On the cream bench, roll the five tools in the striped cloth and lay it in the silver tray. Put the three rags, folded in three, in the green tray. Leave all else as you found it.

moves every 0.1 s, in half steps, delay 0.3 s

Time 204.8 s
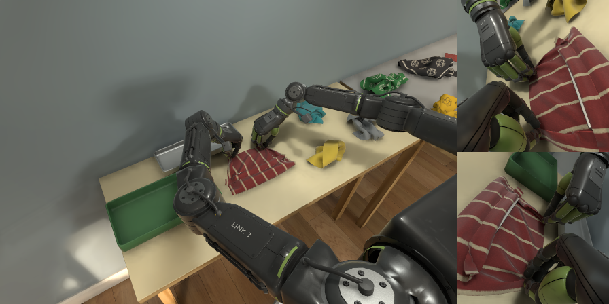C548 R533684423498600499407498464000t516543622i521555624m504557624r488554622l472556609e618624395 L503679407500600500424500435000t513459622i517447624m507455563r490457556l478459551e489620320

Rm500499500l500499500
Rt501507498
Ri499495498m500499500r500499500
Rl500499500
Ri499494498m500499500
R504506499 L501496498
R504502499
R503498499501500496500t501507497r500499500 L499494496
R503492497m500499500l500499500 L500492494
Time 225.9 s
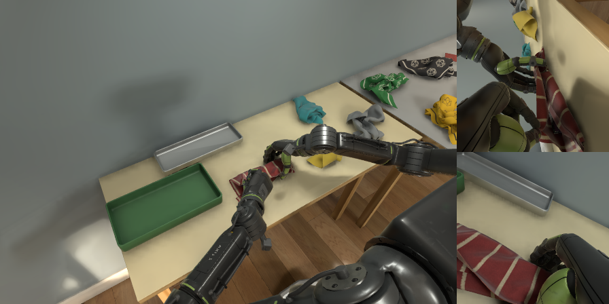C548 R538682394478597487448499586070t515504624i521589626m504589625r488590622l472590609e637654379 L515672373457556571420514441000t512458622i517447624m507455563r490457556l478459551e476637262

R503474497498502499500 L498486506486500491500
R503472497 L498486508484500491500
R503474499500500500500 L498486508484500491500
R504476499 L495486509484498491500
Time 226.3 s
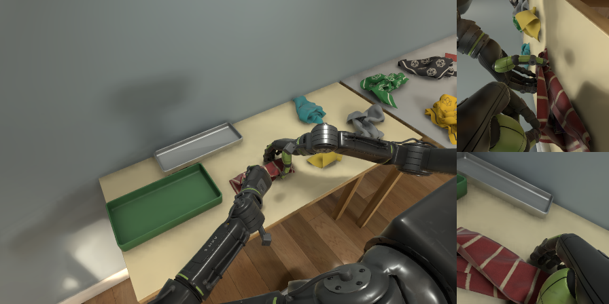C548 R538679393478597487448499586070t515504624i521589626m504589625r488590622l472590609e636654379 L515670374460561568421513441000t512458622i517447624m507455563r490457556l478459551e474633265

R504478499 L494486511484500491500
R504478501 L494488511484500491500
R503480503 L494488513486500491500
R505480504 L494488513484500491500
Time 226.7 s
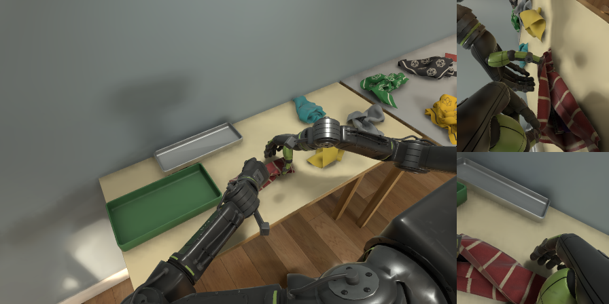C548 R538673393478597487449500586070t515504624i521589626m504589625r488590622l472590609e635652381 L514668375465573559422512438000t512458622i517447624m507455563r490457556l478459551e471626270

R507480504 L493488515484500491500
R506482506 L493490517484500491500
R506484506 L491492516486500491500
R507484504 L491492516486500491500
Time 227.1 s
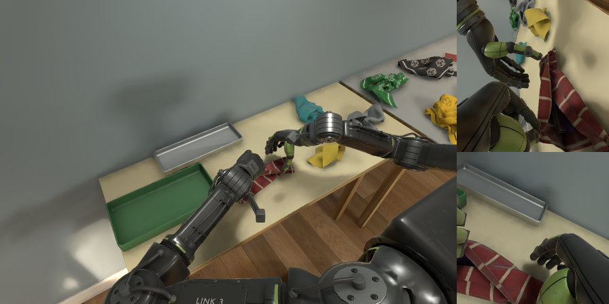C548 R539669394478597487449500586070t515504624i521589626m504589625r488590622l472590609e634651382 L512666378470582550423510437000t512458622i517447624m507455563r490457556l478459551e469620276

R509484505 L490492518484500491500e499476529
R510484507500496500500 L490496520484500491500
R513484511503494499500 L489498522486500491500
R515486511503490497500 L489500522486500491500
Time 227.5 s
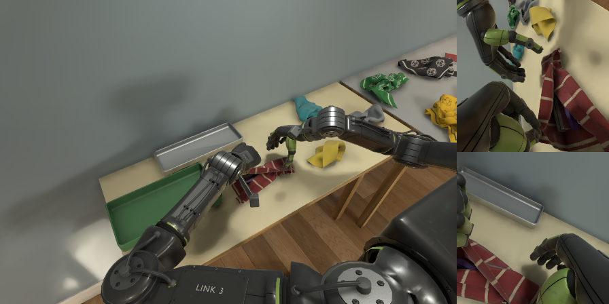C548 R540666395478597487449500586070t515504624i521589626m504589625r488590622l472590609e635649383 L510665381476589540423508436000t512458622i517447624m507455563r490457556l478459551e469616281

R519488514503486497500 L488500524485500493500
R520488517503482497500 L488500526485500493500
R522488517504478495500 L485502527488498492500
R522490515504480495500 L486504523490498493500
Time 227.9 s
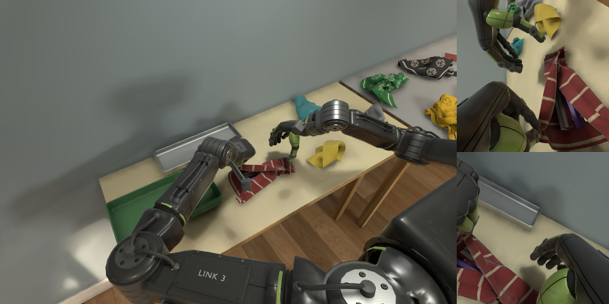C548 R542663397479597487446500584070t515504624i521589626m504589625r488590622l472590609e637647385 L508665385482593531424506436000t512458622i517447624m507455563r490457556l478459551e469613288

R519492512503484497500 L490504518489500494500t506478490
R512494508503488497500 L493500515493500496500
R510496507501490496500e510486509 L494500511497500497500
R506496502 L497500503498500499500
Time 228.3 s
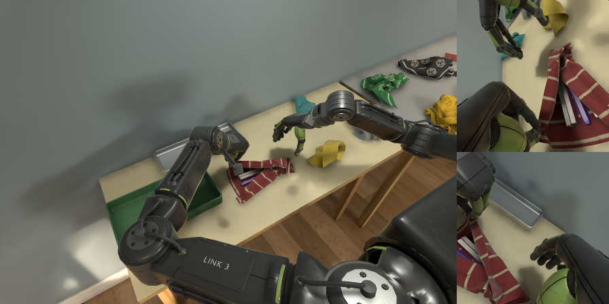C548 R547661402485598487433500575070t515504624i521589626m504589625r488590622l472590609e642644388 L504666391488597519424504435000t512458622i517447624m507455563r490457556l478459551e472614295

hold
hold
L503498499500500500500
hold
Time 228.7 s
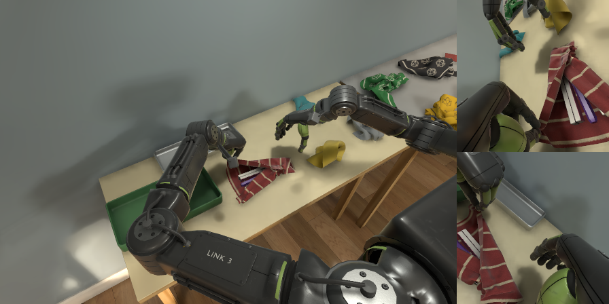C548 R549661403488598487428501570070t515504624i521589626m504589625r488590622l472590609e644641389 L503667394491598515424503435000t512458622i517447624m507455563r490457556l478459551e473614299

hold
R500500500 L501498498
hold
hold
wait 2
